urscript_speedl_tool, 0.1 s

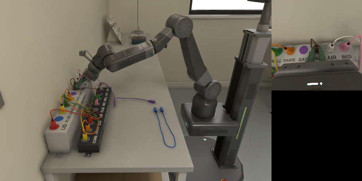R -294 445 911, -71 71 -1, -2 0 100, 13. Base. Camera 567, 0 46 89, 100 0 0

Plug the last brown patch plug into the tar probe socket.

speedl(in_tool([-0.007, -0.001, 0.008, -0.03, -0.05, 0.01]), a=5)
rq_move(255)
set_base([0.000, 0.000, 0.00])
